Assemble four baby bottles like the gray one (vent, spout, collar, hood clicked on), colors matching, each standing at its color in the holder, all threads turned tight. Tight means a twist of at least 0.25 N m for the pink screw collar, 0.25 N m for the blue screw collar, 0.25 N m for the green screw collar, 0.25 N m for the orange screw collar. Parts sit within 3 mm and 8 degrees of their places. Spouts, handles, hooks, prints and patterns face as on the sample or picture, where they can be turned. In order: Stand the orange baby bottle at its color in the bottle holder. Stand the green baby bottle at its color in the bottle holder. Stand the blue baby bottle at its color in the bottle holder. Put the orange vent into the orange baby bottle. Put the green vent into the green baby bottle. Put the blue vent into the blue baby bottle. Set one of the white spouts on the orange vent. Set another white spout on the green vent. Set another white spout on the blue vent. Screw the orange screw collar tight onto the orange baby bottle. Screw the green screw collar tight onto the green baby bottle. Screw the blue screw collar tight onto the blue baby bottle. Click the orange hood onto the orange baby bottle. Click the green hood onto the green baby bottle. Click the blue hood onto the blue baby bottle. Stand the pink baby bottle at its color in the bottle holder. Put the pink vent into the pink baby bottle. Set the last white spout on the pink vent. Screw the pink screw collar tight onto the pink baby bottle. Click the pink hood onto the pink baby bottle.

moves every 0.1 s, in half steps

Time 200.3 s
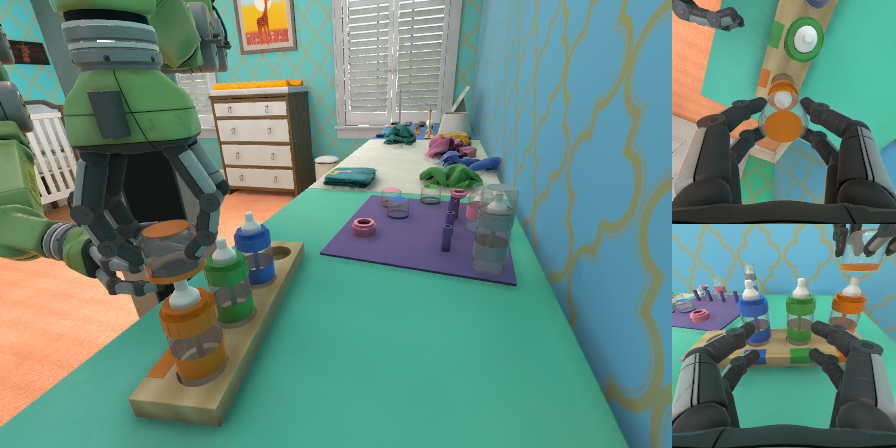C524 R434557354598513484484500401061t519461647i518538646m482538647r482461647e334504415 L456534320500600498599500516035t520524646i518474646m482475646r482524646e439482395

L498522511483500496500i502534486m502535485r502468486
L496526517476500496500i502534486m502535485r502468486
L496528517476500496500i502534486m502535485r502468486
L499524513482500498500i502534486m502535485r502468486
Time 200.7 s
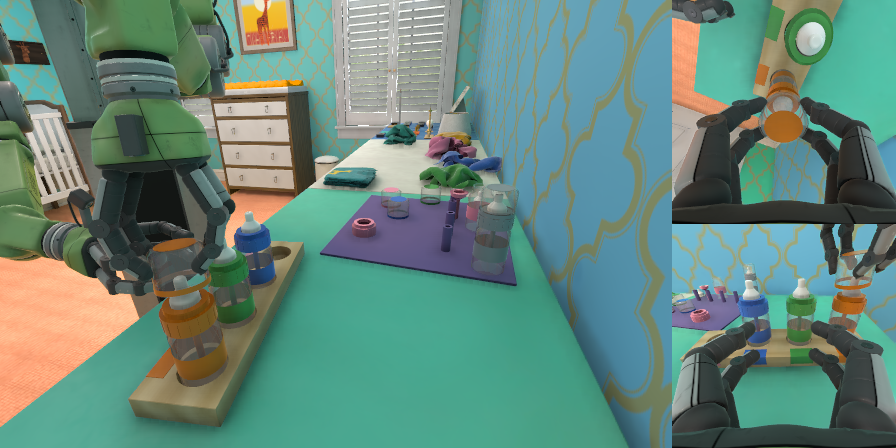C524 R434557354598513484484500401061t519461647i518538646m482538647r482461647e334504415 L455540322503599483599500516035t520524646i518474646m482475646r482524646e436492406

L500516507487500499500i502534486m502535485r502468486
L499514503i502534486m502535485r502468486
L499510498i502534486m502535485r502468486
L500506496t498476491i502534486m502535485r502468486
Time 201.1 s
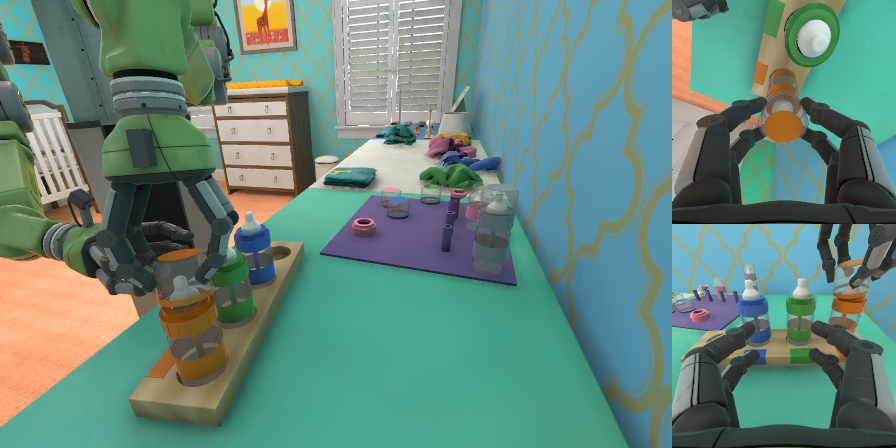C524 R434557354598513484484500401061t519461647i518538646m482538647r482461647e334504415 L455542322503598479599500516035t520524646i518474646m482475646r482524646e436496409

L500502496i502534486m502535485r502468486
L500500493i502534486m502535485r502468486
L500500493504500500500i502534486m502535485r502468486
L501502494513500501500i502534486m502535485r502468486
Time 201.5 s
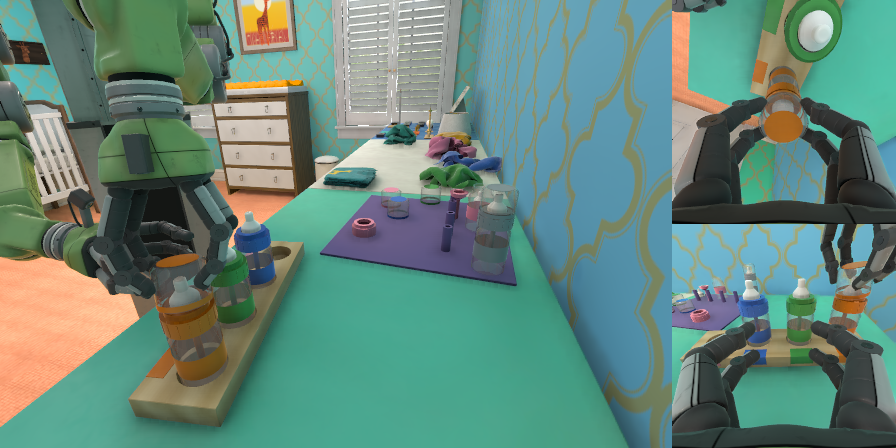C524 R434557354598513484484500401061t519461647i518538646m482538647r482461647e334504415 L455543321503598482599500516035t519524646i518474646m482474646r482524646e436495407

L501506494524500504500i502534486m502535485r502468486
L501508494529500505500i502534486m502535485r502468486
L500504496524500504500t499474489i502536484m502537483r502466484
L500502500513500501500t499475491i502534486m502535485r502468486
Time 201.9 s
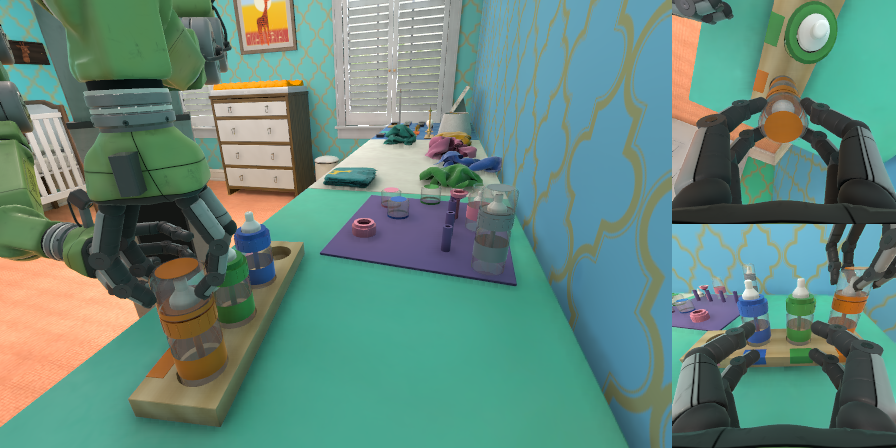C524 R434557354598513484484500401061t519461647i518538646m482538647r482461647e334504415 L456545320500600500599500516035t519524646i518474646m482474646r482524646e438487396

Lt499472488i502538482m502539481r502464482
Lt499474489i502536484m502537483r502466484
Lt499471487i502540480m502541479r502462480
Lt498472488i502538482m502539481r502464482
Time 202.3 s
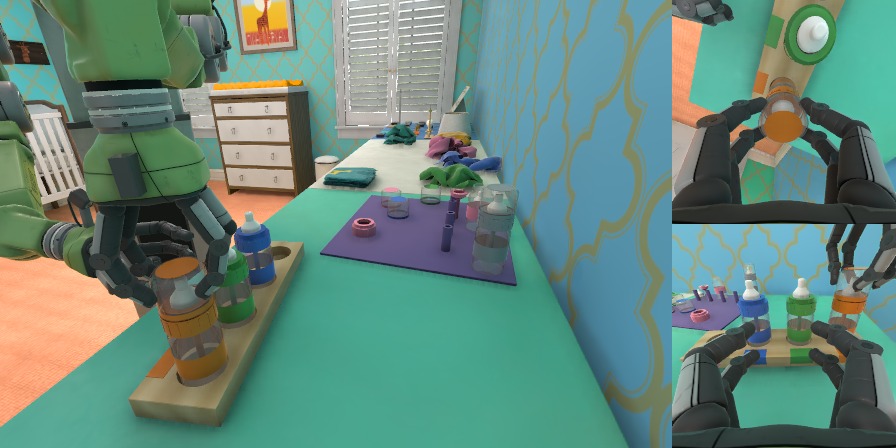C524 R434557354598513484484500401061t519461647i518538646m482538647r482461647e334504415 L456545320500600500599500516034t519524646i518474646m482475646r482524646e439486395

L500504500t498476491i502534486m502535485r502468486
L498512501i502534486m502535485r502468486
L499520503t499472488i502538482m502539481r502464482
L500528504t499469486i502542479m502543478r502460479
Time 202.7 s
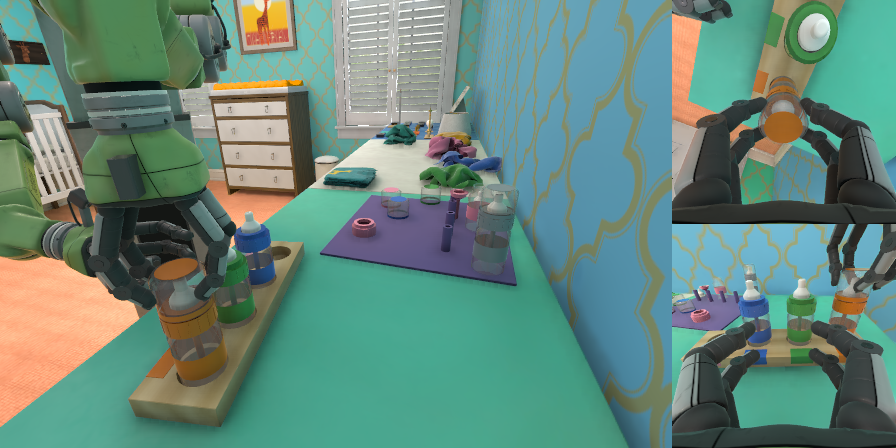C524 R433557354598513484484500401061t519461647i518538646m482538647r482461647e334504415 L455545320501600499599500516034t519524646i518474646m482475646r482524646e439486395

L500536504t499466484i502545475m502546474r502457475
L500542504t499466483i500545476r500457476
L500546504
hold
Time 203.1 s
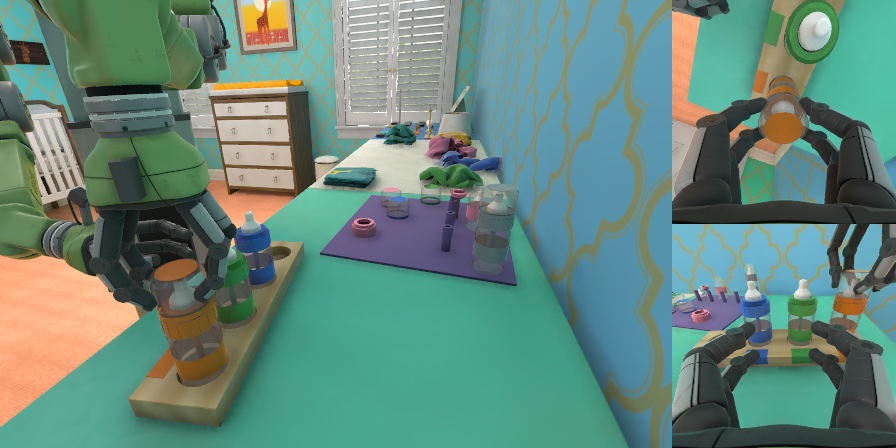C524 R433556355598513484484500401061t519461647i518538646m482538647r482461647e334504414 L455546320501600498599499516034t520523646i518474645m482475646r482524645e439487395

hold
hold
L500528504
L500512504
L502498503
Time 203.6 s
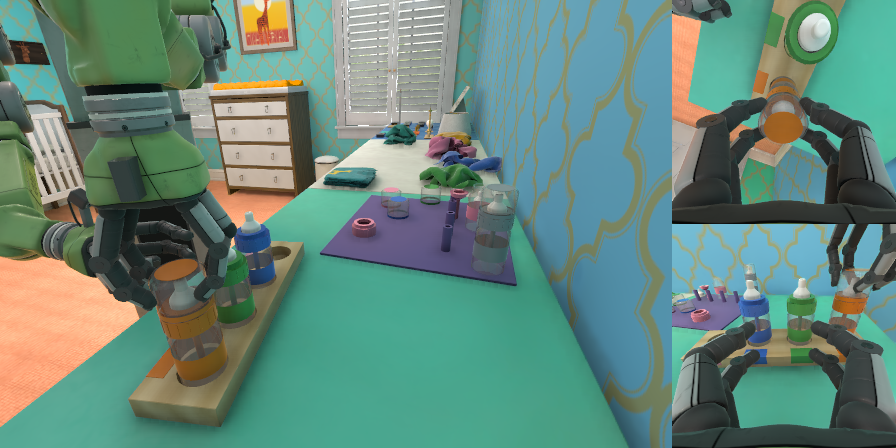C524 R433557354598513484484500401061t519461647i518538646m482538647r482461647e334504414 L455545320500600500599500516034t520523646i518474645m482475646r482524645e439486395

L500486504
L500484504
Lt499469486i500542479m500543478r500460479
Lt499475490i500534486m500535485r500468486
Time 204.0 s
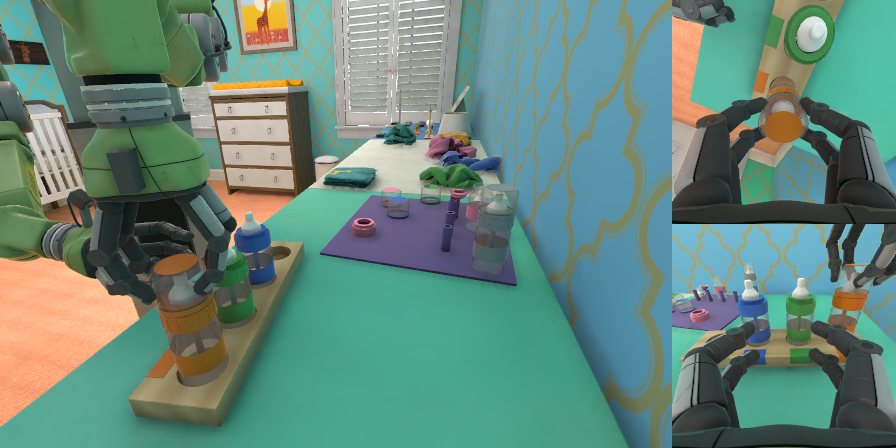C524 R434557354598514484484500401061t519461647i518538646m482538647r482461647e334504415 L456544320500600500599500516034t520524646i518474646m482475646r482524645e439486395

Lm500534485
Lt498476490
Lm500534485r500468486
hold
hold
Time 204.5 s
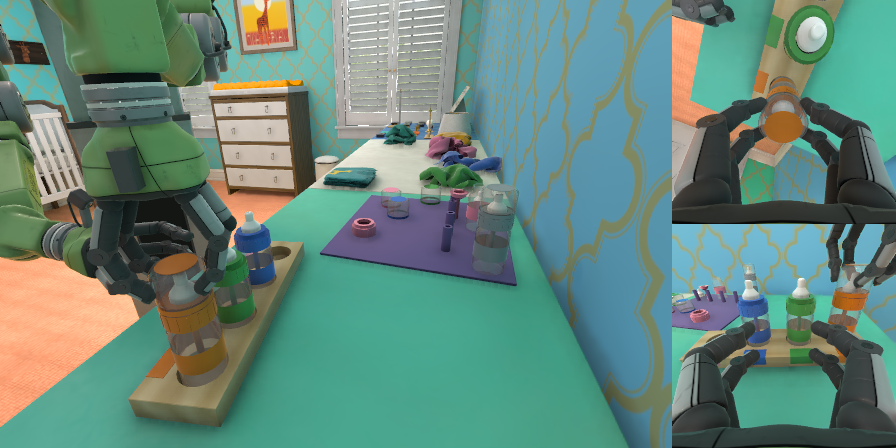C524 R434557354598513484484500401061t519461647i518538646m482538647r482461647e334504415 L456543320500600500599500516034t519524646i518474646m482474646r482524646e439485395

L499504503
L499510503t499481493i500526490m500527490r500475490
Lt500493498i500509498m500510498r500491498
Lt500501500i500500501m500500501r500501500
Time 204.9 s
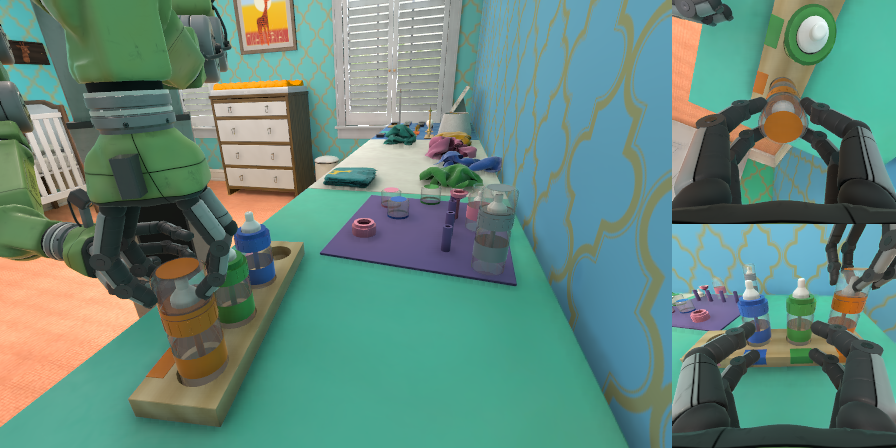C524 R434557354598513484484500401061t519461647i518538646m482538647r482461647e334504415 L456545320500600500599500516035t519524646i518474646m482474646r482524646e439486395

Lt500501500i500499500m500499500r500501500
Lt500502500i500499500m500499500r500501500
Lt500502500i500498500m500498500r500501500
Lt499506500i500495500m500495500r500506500
Lt499508500i500493500m500493500r500509500
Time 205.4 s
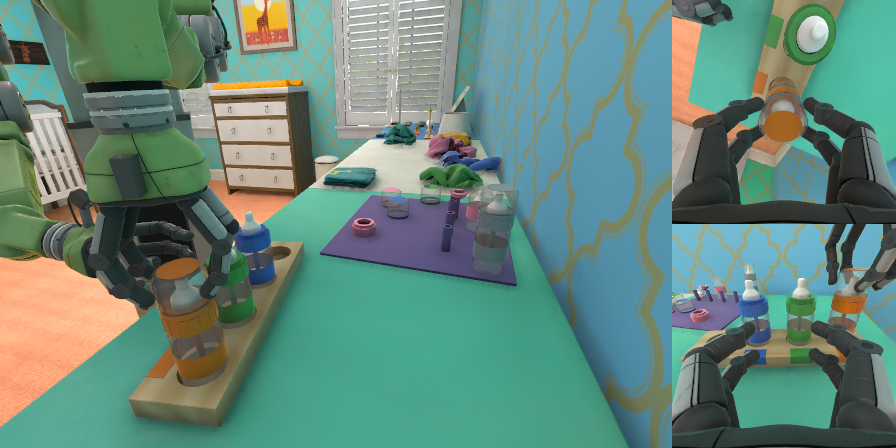C524 R434557354598513484484500401061t519461647i518538646m482538647r482461647e334504415 L456545320500600500599500516045t519530646i518469647m482470647r482529646e439486396

Lt499506500i500493500
Li500497500m500497500r500504500
hold
Li500501500
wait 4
L498476501
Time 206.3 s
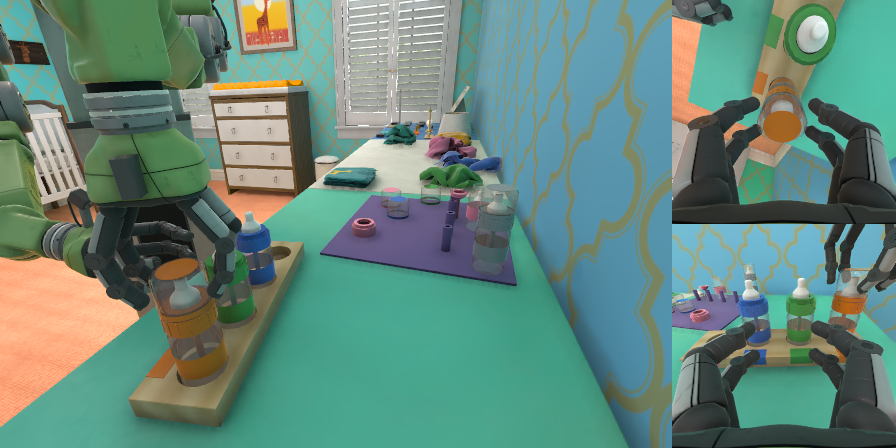C524 R434557354598513484484500401061t519461647i518538646m482538647r482461647e334504415 L456545320500600500599500516054t519534646i518465647m482465647r482535646e438486395

L500450504
L511432517500494500500
L526432536501486502500
L545458562501476502500e515498538
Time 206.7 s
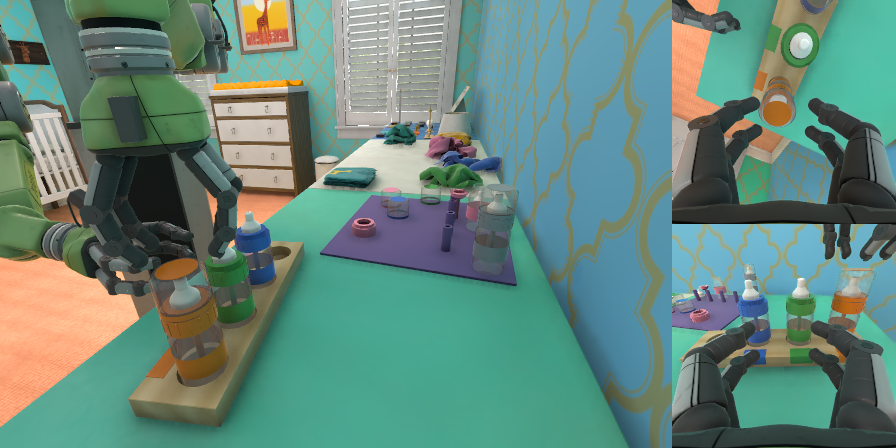C524 R434557354598513484484500401061t519461647i518538646m482538647r482461647e334504415 L457535322500600500598500519054t519534646i518465647m482465647r482535646e439482398

L560490582502466499500
L569510596502462499500
L569514596501462502500
L569516596501462502500
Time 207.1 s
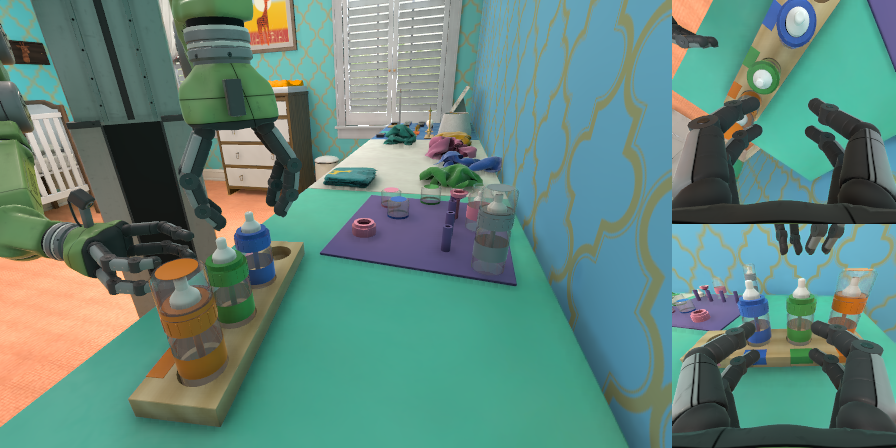C524 R434557354598513484484500401061t519461647i518538646m482538647r482461647e334504415 L470532339500600500591500542054t519534646i518465647m482465647r482535646e442486411

L568518594502462499500
L568520594502462499500
L568520594502462499500
L568520594503462501500
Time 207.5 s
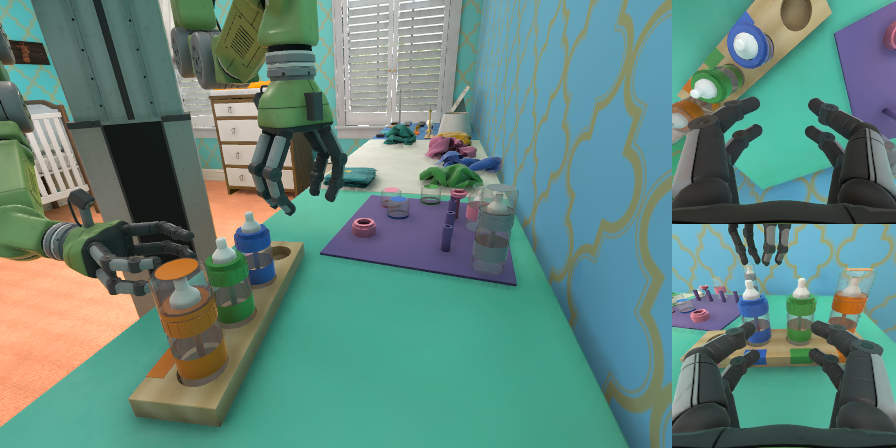C524 R434557354598513484484500401061t519461647i518538646m482538647r482461647e334504415 L486537360500600499574501567054t519534646i518465647m482465647r482535646e444489424

L568520594503462501500
Re500498500 L567520592502462499500e509518537
L568520594502462499500
L567520592502462499500
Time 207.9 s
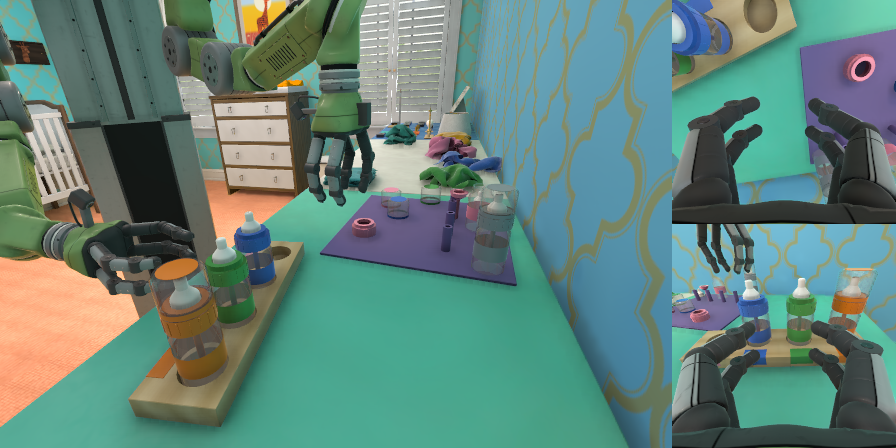C524 R434557354598513484484500401061t519461647i518538646m482538647r482461647e334504414 L501541380499600500553500585054t519534646i518465647m482465647r482535646e446492432

L567518592502462499500
L567518592501464497500
L567518592501464497500
L567518592502462499500
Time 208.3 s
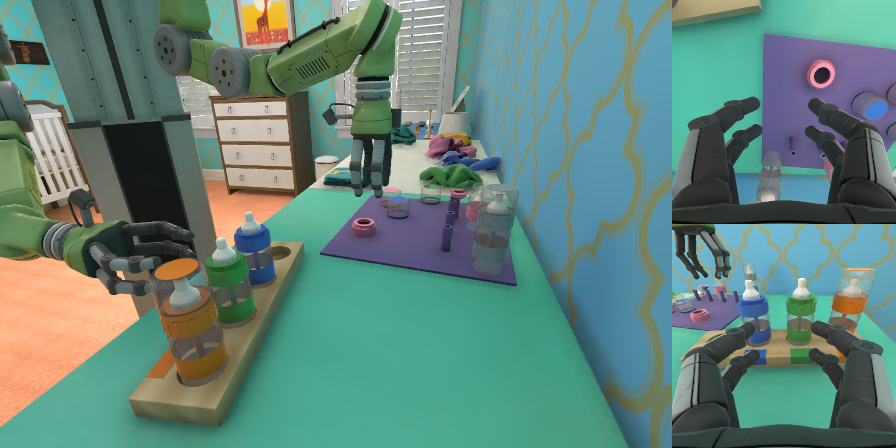C524 R434557354598514484484500401061t519461647i518538646m482538647r482461647e334504414 L515546399499600500528500596054t519534646i518465647m482465647r482535646e449494437

L569518591502462499500
L567518592502462499500
L567518592501462497500
L567518592501462497500
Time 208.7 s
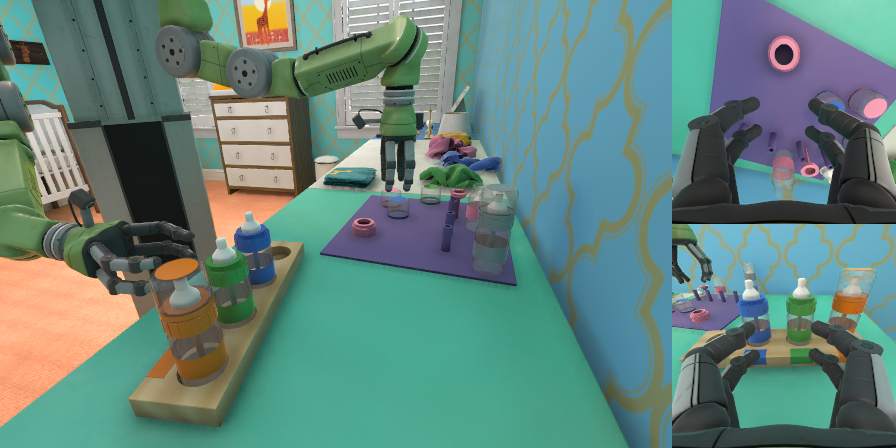C524 R434557354598514484484500401061t519461647i518538646m482538647r482461647e334504414 L530550418499600500500500600054t519534646i518465647m482465647r482535646e457494441

L567518592502464499500
L567518592502464499500
L569518591501462497500
L568518590501462497500
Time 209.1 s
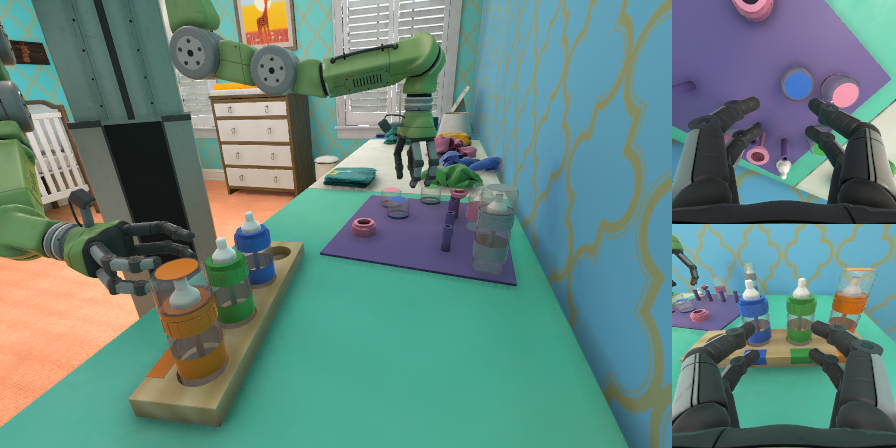C524 R434557354598514484484500401061t519461647i518538646m482538647r482461647e334504414 L542554435498600500477500597054t519534646i518465647m482465647r482535646e468493446

L567516592501462497500
L565518589501464497500
L559520581502468499500
L544522560503476498500
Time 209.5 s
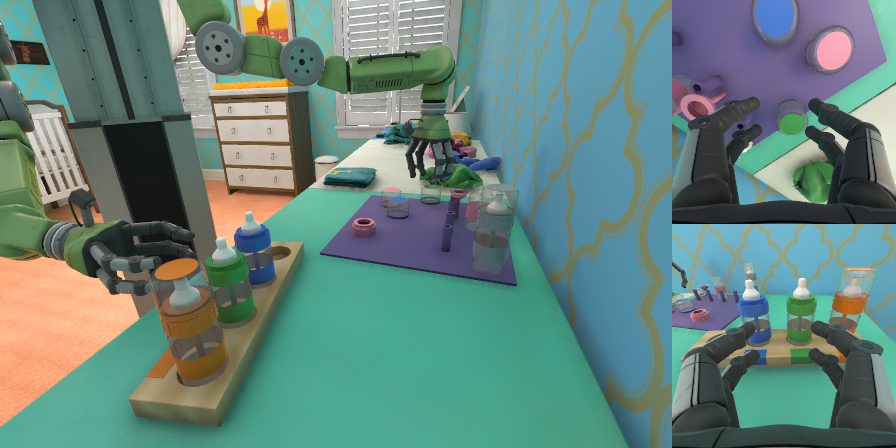C524 R434557354598514484484500401061t519461647i518538646m482538647r482461647e334504414 L557559456498600500450500586054t519534646i518465647m482465647r482535646e482488453

L528522536502484496500
L510516515
hold
hold
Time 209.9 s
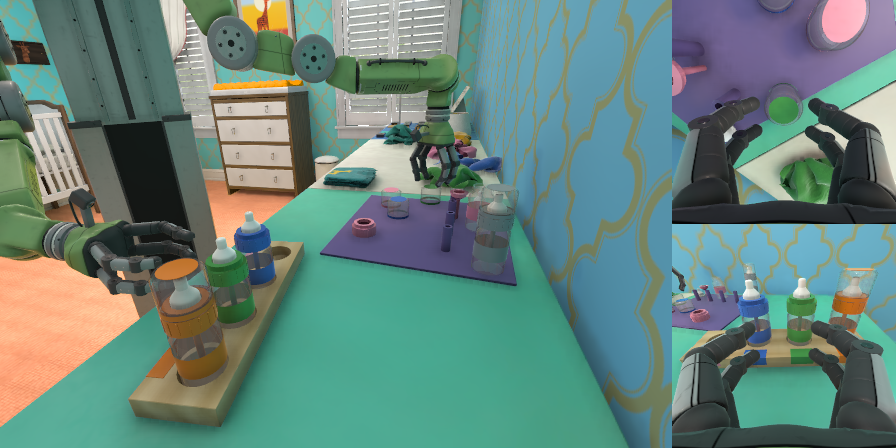C524 R434557354598514484484500401061t519461647i518538646m482538647r482461647e334504414 L561563461499600500443499582054t519534646i518465647m482465647r482535646e485488455

L499496498500500500500
hold
hold
hold
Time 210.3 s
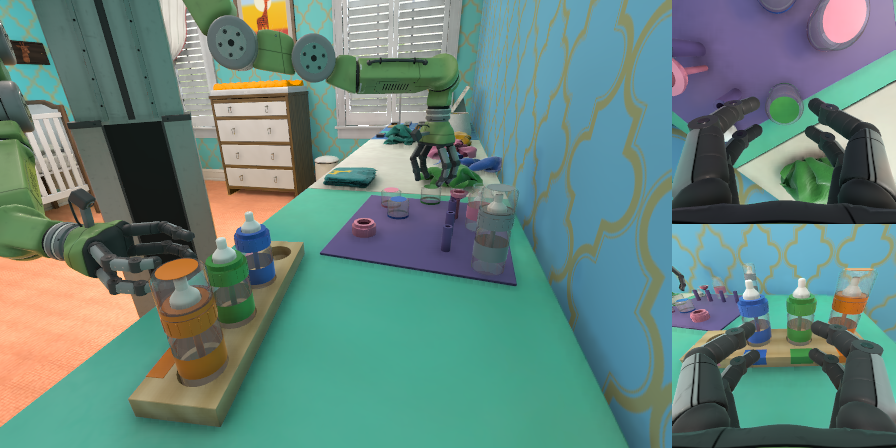C524 R434557354598514484484500401061t519461647i518538646m482538647r482461647e334504414 L562562461499600500443499582054t519534646i518465647m482465647r482535646e486487455

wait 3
L497498499
hold
L497498499
hold
hold
L497512502
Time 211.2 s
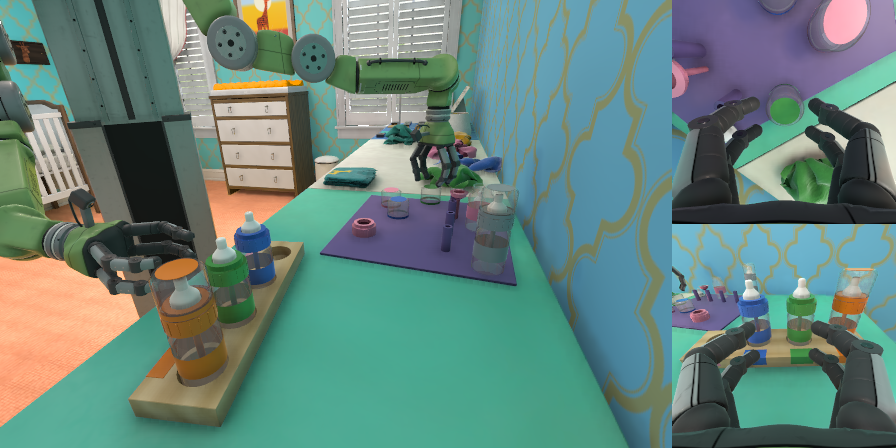C524 R434557354598514484484500401061t519461647i518538646m482538647r482461647e334504414 L561562461499600500443499583054t519534646i518465647m482465647r482535646e486488455

L495526503
L495532503499500498500
L498530501t500498500i500503500m500503500r500498500
L497526499t500495500i500505500m500505500r500495500
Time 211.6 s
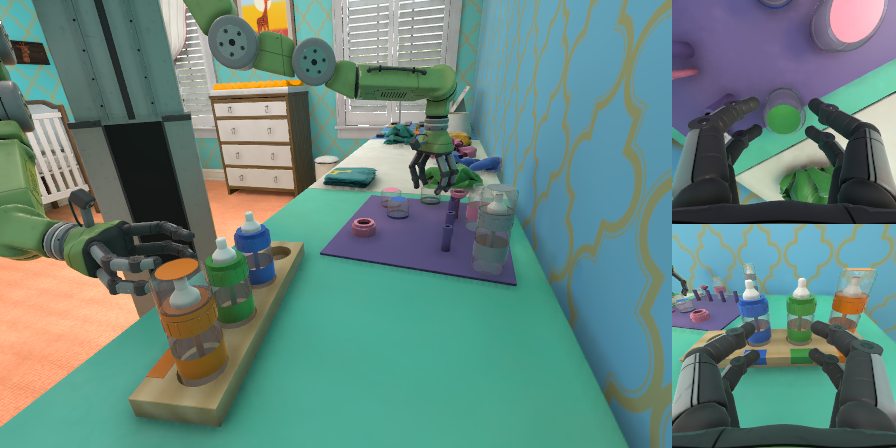C524 R434557354598514484484500401061t519461647i518538646m482538647r482461647e334504414 L561568461500600500443500583054t519534646i518465647m482465647r482535646e486490455

L497518499m500505500
L498510501t500495500i500505500m500505500r500495500
L498502501t500495500i500505500m500505500r500495500
Lt500495500i500505500m500506500r500495500
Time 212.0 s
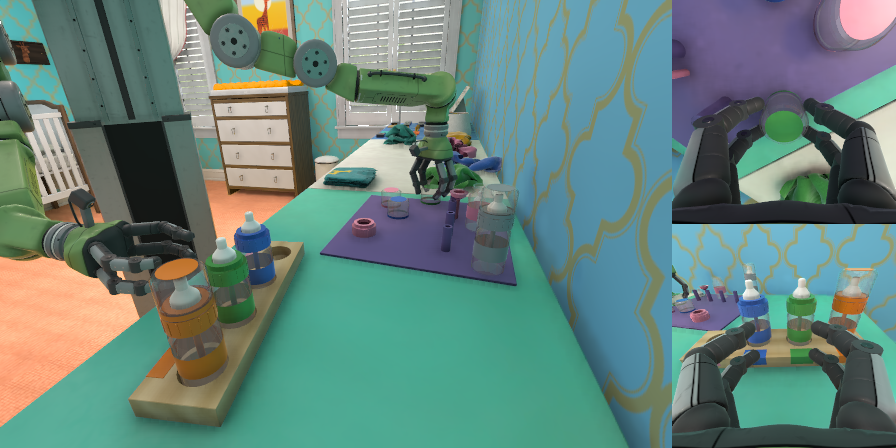C524 R434557354598514484484500401061t519461647i518538646m482538647r482461647e334504414 L561572461500600500444500583042t519528646i518471647m482471647r482529646e486490455

Lt500499500i500505500m500501500r500495500
Lt500494498i500509498m500510497r500492498
Lt500481493i500527490m500528489r500474490
Lt500469487i500542479m500543478r500458479
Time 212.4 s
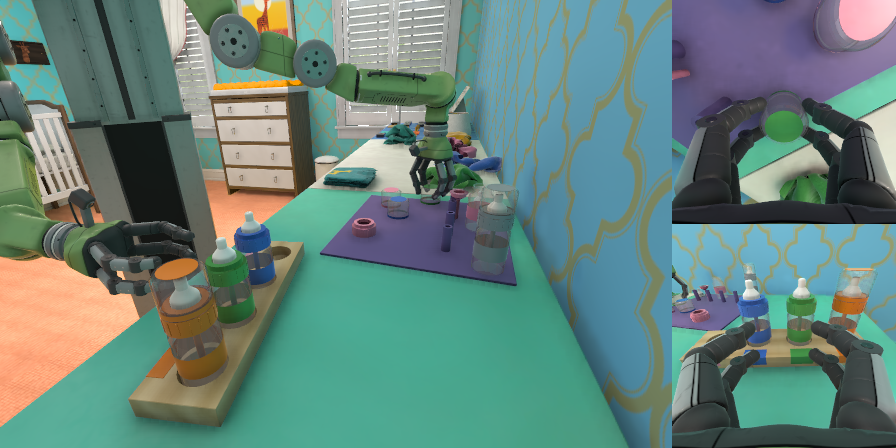C524 R434557354598514484484500401061t519461647i518538646m482538647r482461647e334504414 L561572461500600500444500583037t519526646i518474646m482474646r482527646e486490455

Lt500467485i500545476m500546475r500455476
Lt499468485
Lr500457477
L497494499m500544476
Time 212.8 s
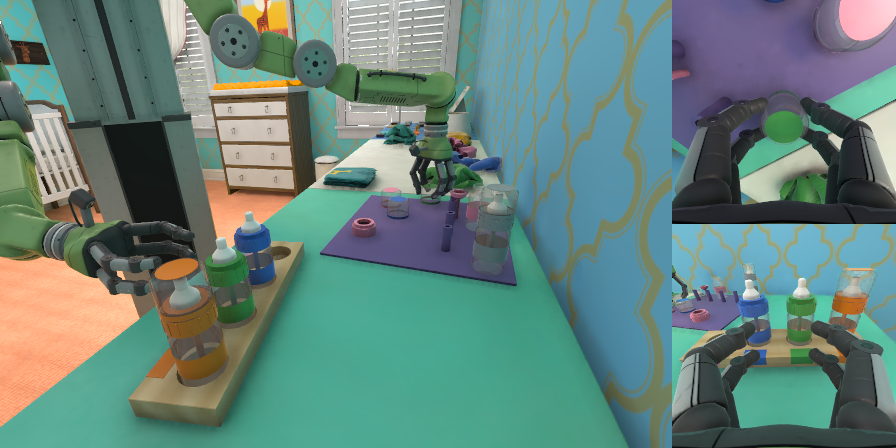C524 R434557354598514484484500401061t519461647i518538646m482538647r482461647e334504414 L561572461500600500444500583033t520524645i518475646m482475646r482525645e486490455

L492474495
L487452487
L467442464e459510484
L446444442
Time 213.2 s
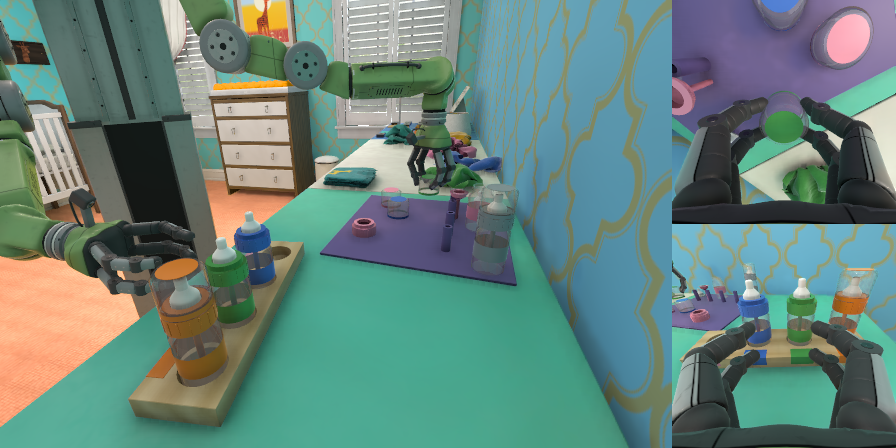C524 R434557354598514484484500401061t519461647i518538646m482538647r482461647e334504414 L557562456500600500443500583033t520524645i518475646m482475646r482525645e481491453

L432454428
L427462421
L424466416
L424470416
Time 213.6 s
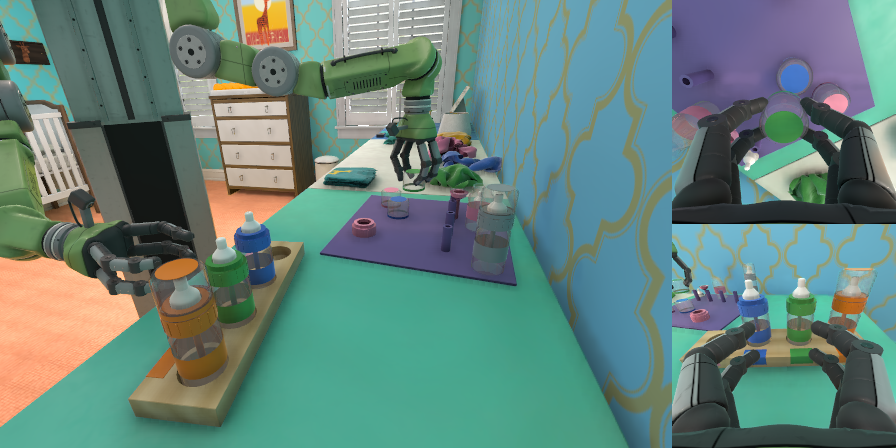C524 R434557354598513484484500401061t519461647i518538646m482538647r482461647e334504414 L542554439501600500444500583033t520524645i518475646m482475646r482525645e466493447

L424474416
L423476414
L424476416
L423476414
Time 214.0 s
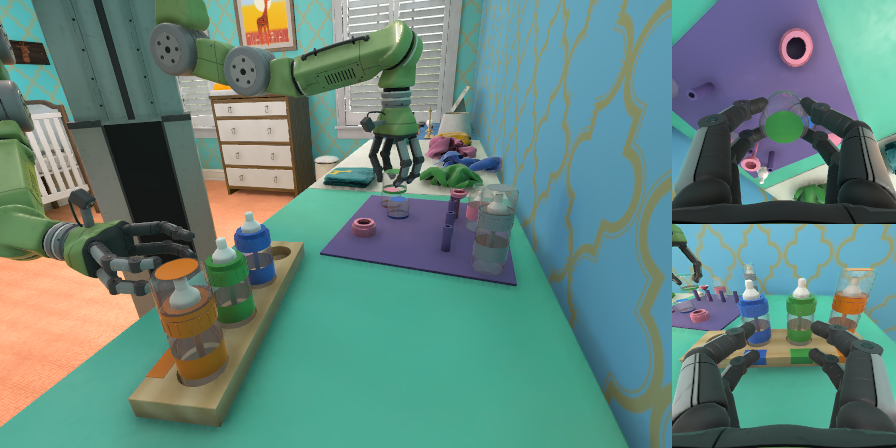C524 R434557354598513484484500401061t519461647i518538646m482538647r482461647e334504414 L529550423501600500444500583033t520524645i518475646m482475646r482525645e454493443

L423476414
L423476414e459494488
L424478416e466502488
Re498500501 L423478414e471510488
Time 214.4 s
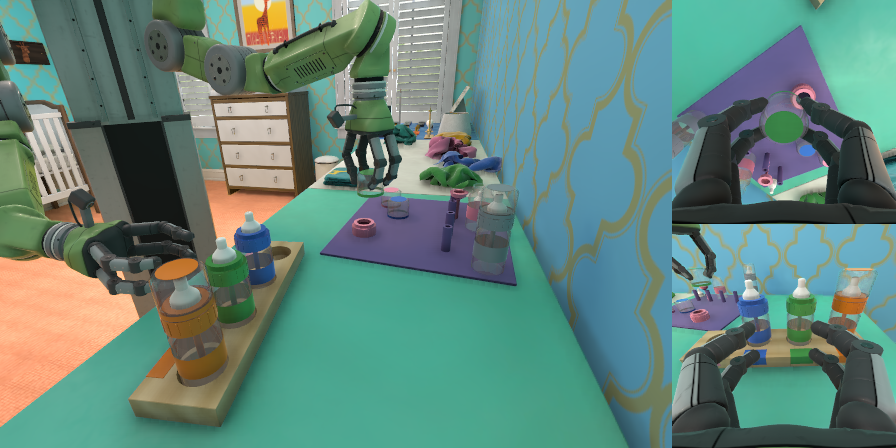C524 R434557354598513484484500401061t519461647i518538646m482538647r482461647e334504414 L511545403501600500444500583033t520524645i518475646m482475646r482525645e445492441

L423478414e477504486
Re500496500 L424476416e483502485
L424476416e486498483
R498500501500498500500 L423478414e490494478
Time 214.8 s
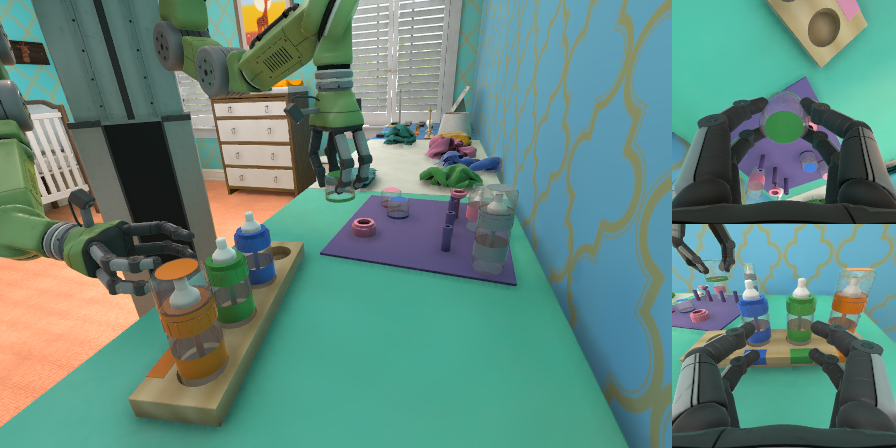C524 R434557354598514484484500401061t519461647i518538646m482538647r482461647e334504414 L497540388501600500444500583033t520524645i518475646m482475646r482525645e440493438

L423476414e494494473
L423476414e497490469
L424478416i501543476m501544476r501457477e496486464
Re499502503 L424476416i501543476m501544476r501457477e496478460
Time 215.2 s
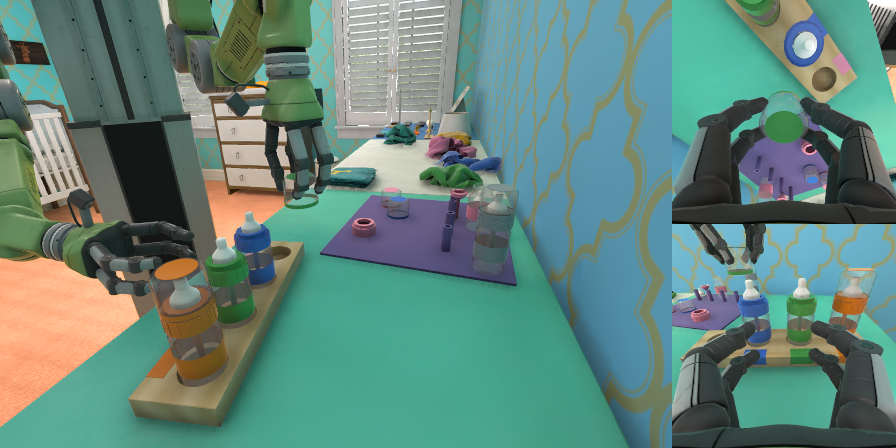C524 R434557354598514485485500401061t519461647i518538646m482538647r482461647e335504414 L480535368501600501444500583033t520524645i518475646m482475646r482525645e439490432

L424478416i501543476m501544476r501457477e495480456
L424478416i501543476m501544476r501457477
L425486417i501543476m501544476r501457477
L432492425i501543476m501544476r501457477
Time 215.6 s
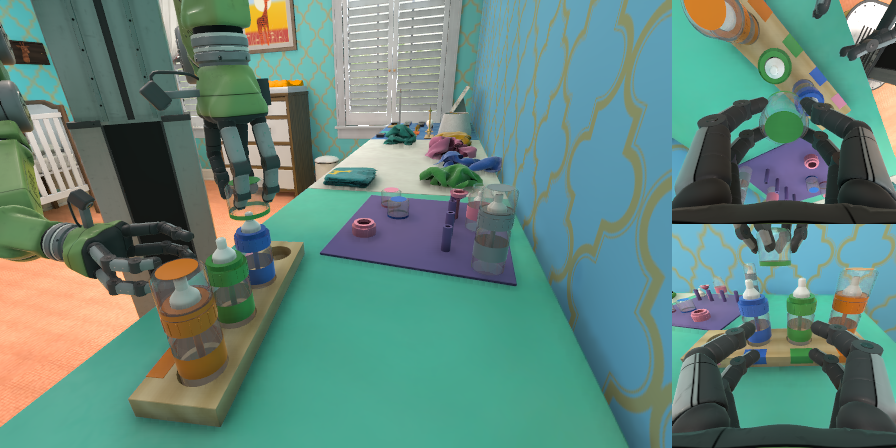C524 R434557354598514485485500401061t519461647i518538646m482538647r482461647e334504414 L464532350500600501443500582033t520524645i518475646m482475646r482525645e438486421

L448496441i501543476m501544476r501457477
L461498458i501543476m501544476r501457477
R499498503 L481500481i502543476m502544476r502457477
Li502543476m502544476r502457477
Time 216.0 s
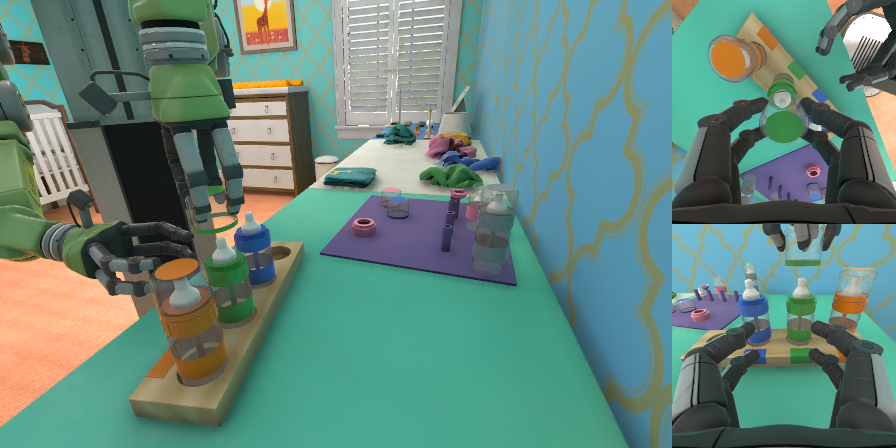C524 R434557354598514485485500401061t519461647i518538646m482538647r482461647e334504414 L458532342500600501443500582033t520524645i518475646m482475646r482525645e436484415

L501498502i502543476m502544477r502457477
Li502543476m502544477r502457477
Lt498469485i502543476m502544477r502457477
Li502543476m502544476r502457477
L498498501i502543476m502544476r502457477
Li502543476m502544477r502457477
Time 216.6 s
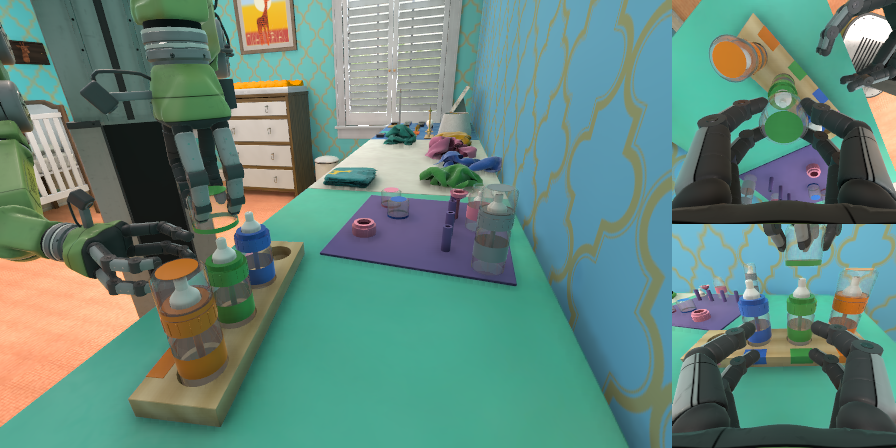C524 R434557354598514485485500401061t519461647i518538646m482538647r482461647e334504414 L458532342500600500443500582034t519525645i518475646m482475646r482525645e437484415

Li502543476m502544477r502457477
Li502543476m502544477r502457477
Li502543476m502544477r502457477
Li502543476m502544477r502457477
L499500503i502543476m502544477r502457477
L502500503i502543476m502544477r502457477
Li502543476m502544477r502457477
Li502543476m502544477r502457477
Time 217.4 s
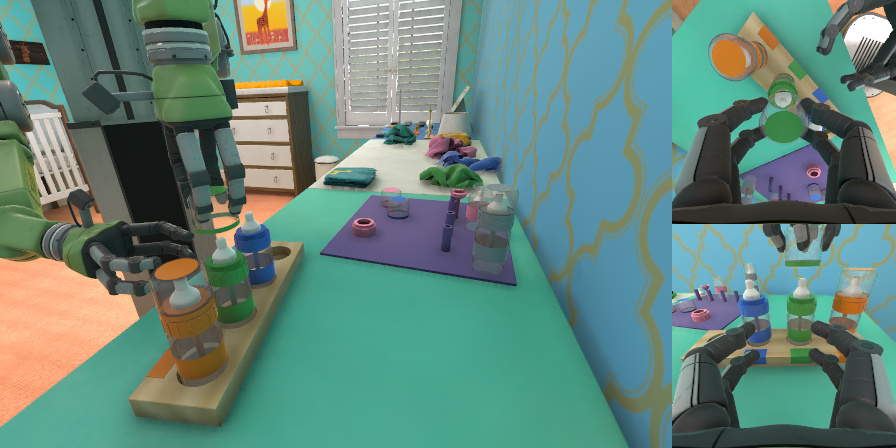C524 R434557354598514485485500401061t519461647i518538646m482538647r482461647e334504414 L458532342500600500443500582034t519525645i518475646m482475646r482525645e437484415

Li502543476m502544477r502457477
Li502543476m502544477r502457477
L498502501i502543476m502544477r502457477
L499506498i502543476m502544477r502457477
L502512499498500504500i502543476m502544477r502457477
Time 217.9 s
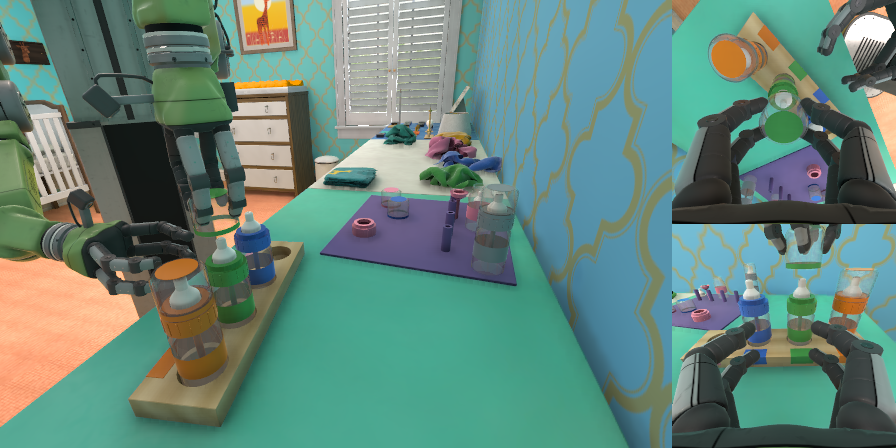C524 R434557354598514485485500401061t519461647i518538646m482538647r482461647e334504414 L458533342500600500444500583034t519525645i518475646m482475646r482525645e437484415

L505518504494500509500i502543476m502544477r502457477
L508524509488500515500i502543476m502544477r502457477
L511528510486500519500i502543476m502544477r502457477
L511528510486500519500i502543476m502544477r502457477
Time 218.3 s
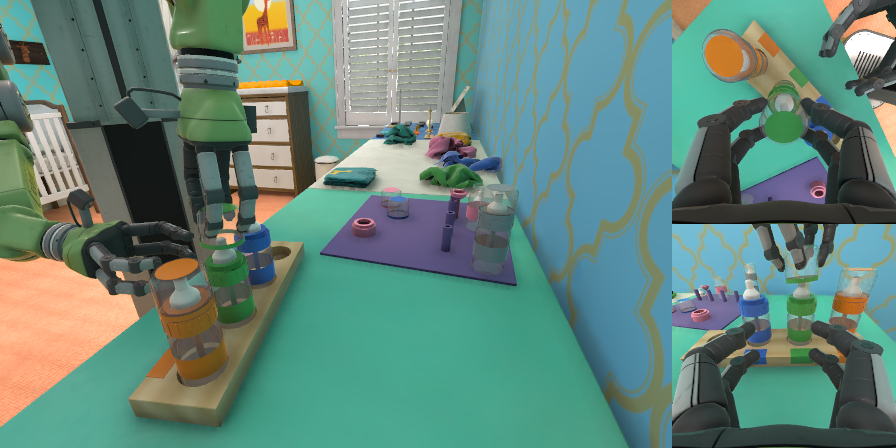C524 R434557354598514485485500401061t519461647i518538646m482538647r482461647e334504414 L460538343490599493444500583034t519525645i518475646m482475646r482525645e439488418

L508522509488500515500i502543476m502544477r502457477
L503518505492500510500i502543476m502544477r502457477
L501516502i502543476m502544477r502457477
L497512499i502543476m502544477r502457477
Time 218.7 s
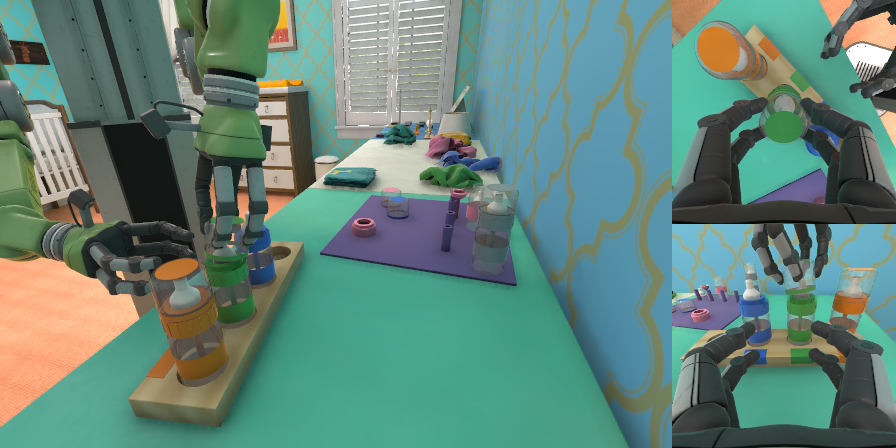C524 R434557354598514485485500401061t519461647i518538646m482538647r482461647e334504414 L461542343483598487443501582034t519525645i518475646m482475646r482525645e440491421

L494504499500500500500i502543476m502544477r502457477
L492500498i502543476m502544477r502457477
L491500497i502543476m502544477r502457477
L491502497502500496500i502543476m502544477r502457477
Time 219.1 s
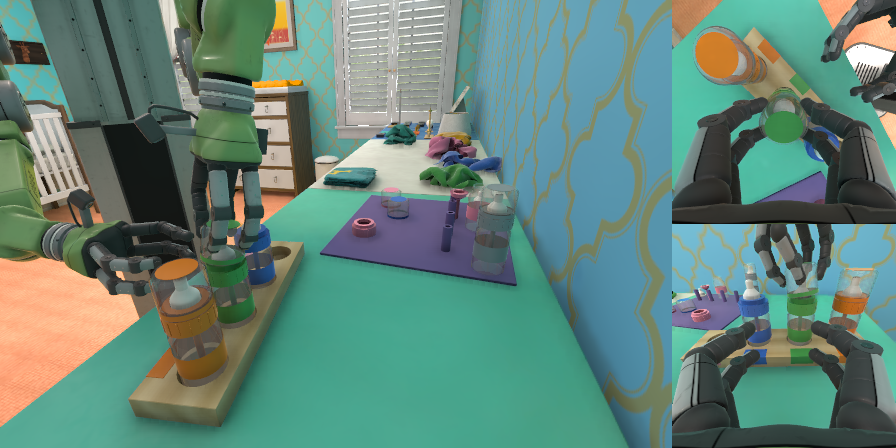C524 R434557354598514485485500401061t519461647i518538646m482538647r482461647e334504414 L459543343483598488443500582034t519525645i518475646m482475646r482525645e439491421

L493504497508500487500i502543476m502544477r502457477
L493506497514500481500i502543476m502544477r502457477
L493506497517500475500i502543476m502544477r502457477
L494504499515500479500i502543476m502544477r502457477
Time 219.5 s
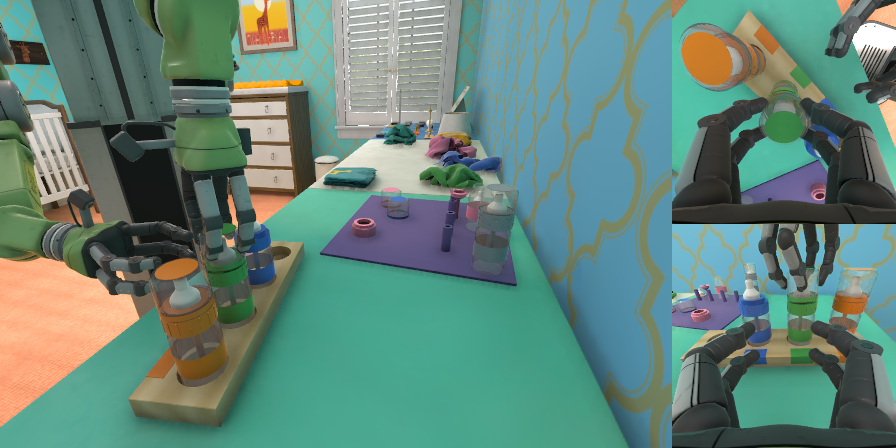C524 R434557354598514485485500401061t519461647i518538646m482538647r482461647e334504414 L459544342497600498444500583034t519525645i518475646m482475646r482525645e437490417

L496502500i502543476m502544477r502457477
Li502543476m503544477r502457477
Li502543476m503544477r503457477
Li503544476m503544477r503457477
